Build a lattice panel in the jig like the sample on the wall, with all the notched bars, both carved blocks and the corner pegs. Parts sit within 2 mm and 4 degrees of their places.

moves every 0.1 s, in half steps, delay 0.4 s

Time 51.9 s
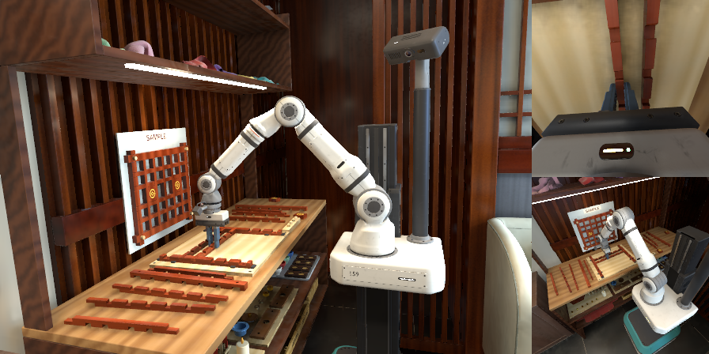C508 R445612577500600500405500531019e517495567

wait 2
R500480500
R499460498
R496438483500506500500
R493434464500516500500
R488448438500526500500
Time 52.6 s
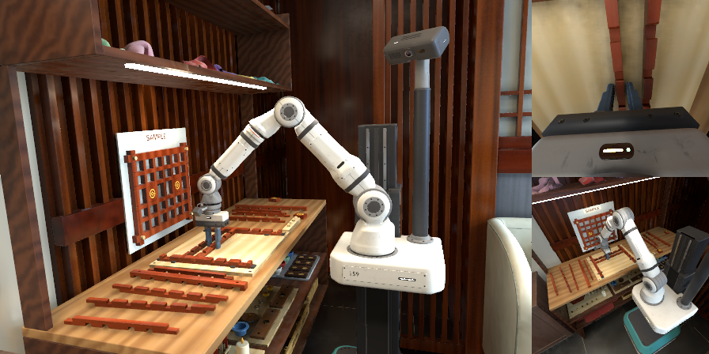C508 R445611577500600500405500531022e518495567

R484472422500532500500
R482490411500536500500
R482498411500536500500
R482500411500536500500
R480500412500536500500
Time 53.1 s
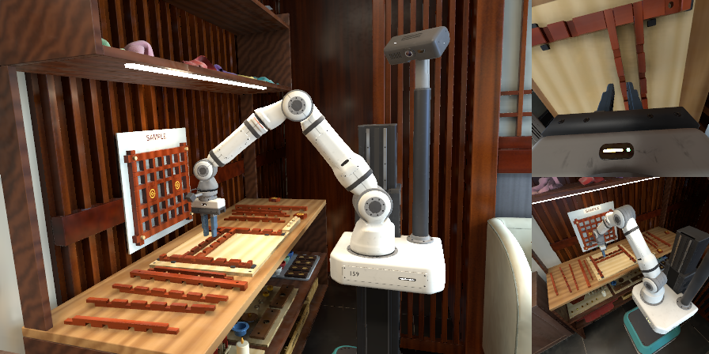C508 R443598566500600500411500546022e523491562

R480500412498536501500
R483500413498536501500
R483500413498536501500
R482500411499536498500
R482500411499536498500
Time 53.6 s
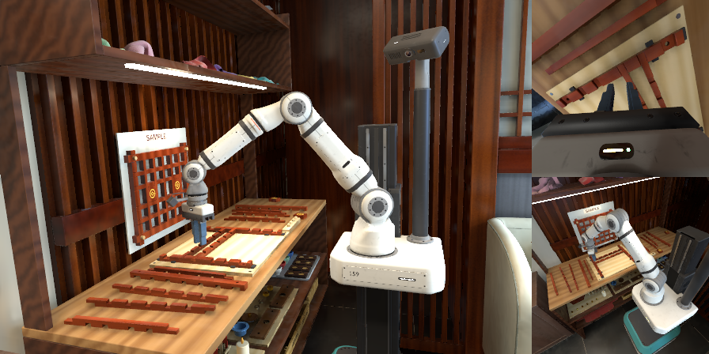C508 R438597543500600500431500572022e519494552

R482500411500536500500
R482500411498536501500
R480500412498536501500
R480500412498536501500
R483500413500536500500
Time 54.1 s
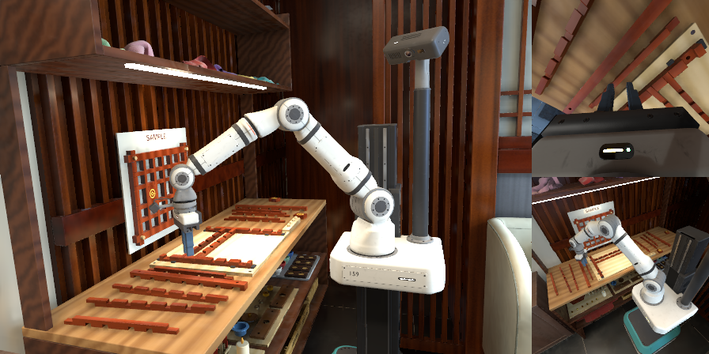C508 R434597519500600500458500591022e515499541

R483500413500536500500
R480500412500536500500
R482502414498536501500
R482508418498534501500
R486522428498530501500
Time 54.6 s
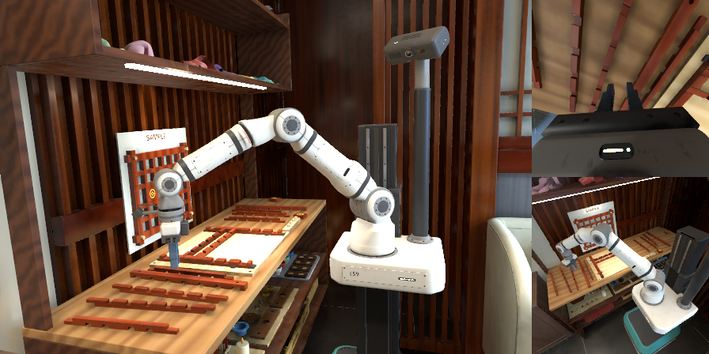C508 R429597496500600500490500600022e510507529

R488536441500524500500
R492542467500514500500
R497538488
R500522500
hold
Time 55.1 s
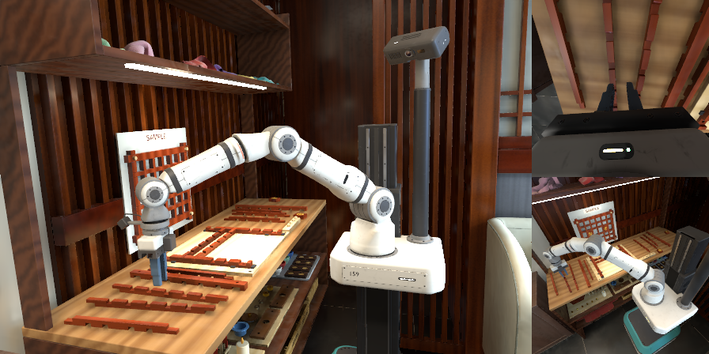C508 R425602476500600500519500598022e505520518

hold
hold
hold
R500514500
R500530500
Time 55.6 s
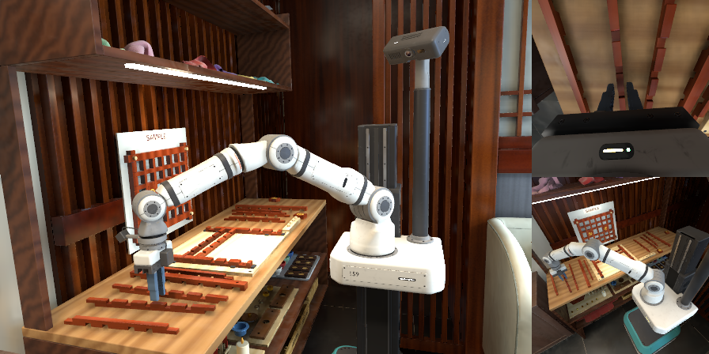C508 R425607474500600500521500598022e504523517

R500536500
R500530500
R500518500
hold
hold
R500498500500500500478
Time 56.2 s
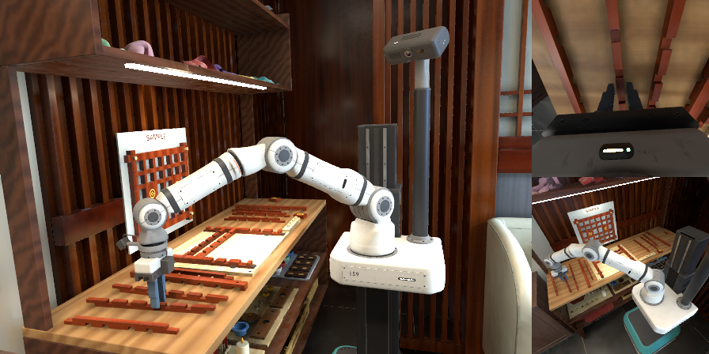C508 R425613474500600500521500598022e503525516

hold
hold
hold
hold
hold
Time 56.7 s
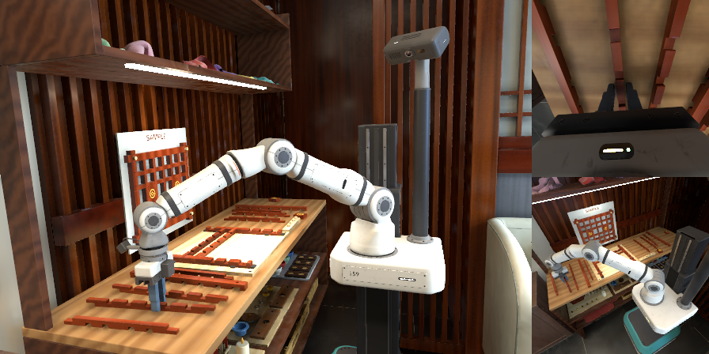C508 R425614474500600500521500598014e502526516

R501480502
R501458502
R504430509498496501500
R508418523500492500500
R522430555500480500500
R532458582500470500500
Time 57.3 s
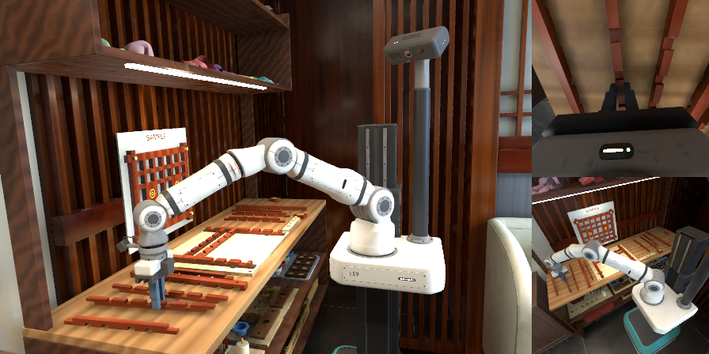C508 R425610474500600500521500598013e503524517

R537482596500464500500
R536494598502462499500
R536500598502462499500
R536498598502464499500
R539498599500464500500
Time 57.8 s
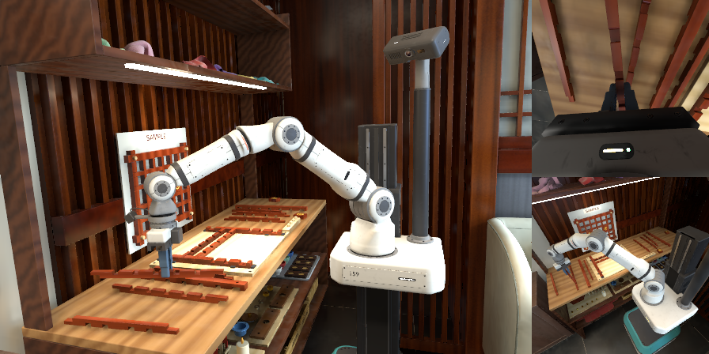C508 R431596490499600499501501600013e511507527

R538498597500462500500
R538498597502462499500
R536500598502464499500
R536500598502464499500
R536500598500462500500
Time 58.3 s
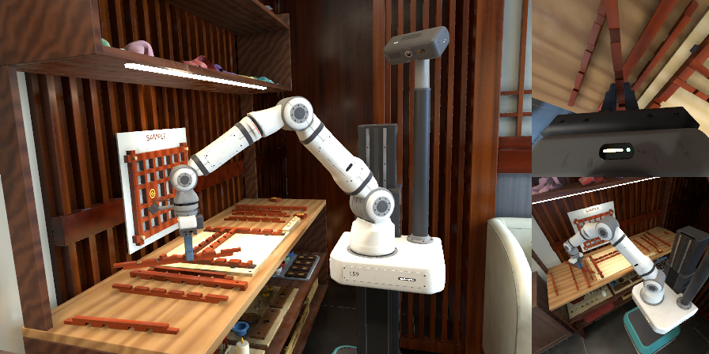C508 R440596516500600499467501594013e520495540

R538498597500462500500
R538498597500464500500
R538498597503464501500
R536500598503462501500
R536500598502462499500
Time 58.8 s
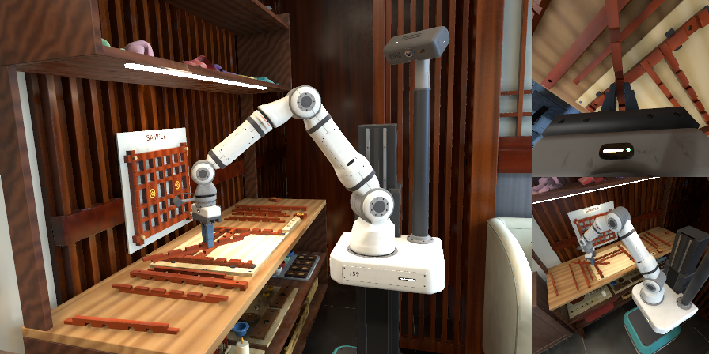C508 R450596542500600499437501578013e527488552

R536500598500464500500
R536502594500464500500
R534508588502466499500
R528520575502470499500
R522530559500476500500
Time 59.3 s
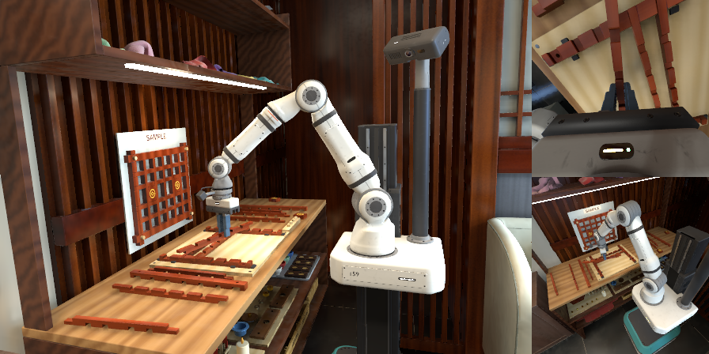C508 R459596568500600499415500553013e535483562

R513534534
R503532512
R500522500
R502512499
R502502499500498500500
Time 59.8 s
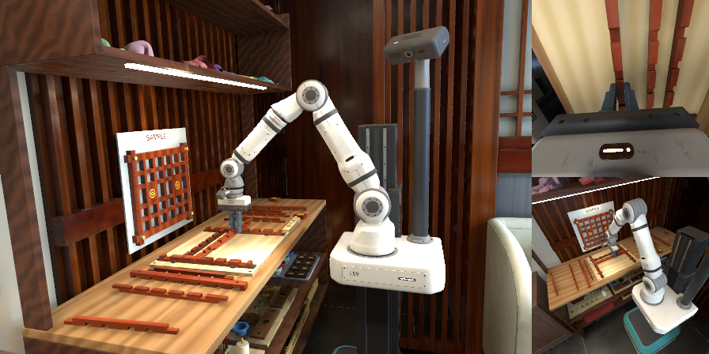C508 R466602585500600499405500531013e535484569

R500500500
hold
hold
hold
R499500498
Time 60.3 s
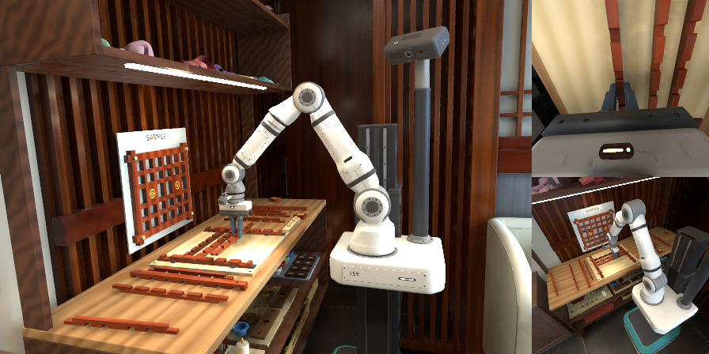C508 R466605585500600500405500531013e533485570

R499502498
R500506500
R500510500
R500514500
R500516500
R500516500
R500516500
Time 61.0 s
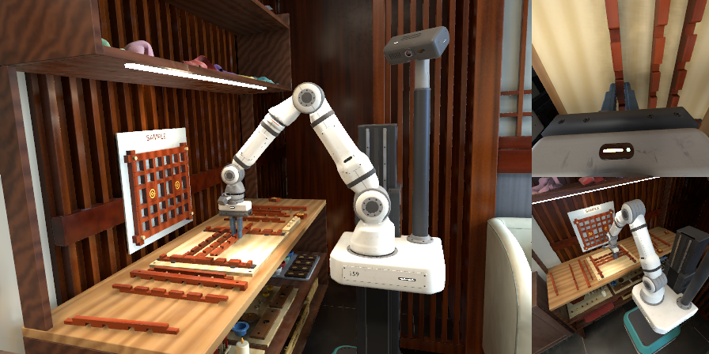C508 R466606585500600500405500531013e532485570

R500514500
R500512500500500500510
R500506500500500500509
hold
R500502500
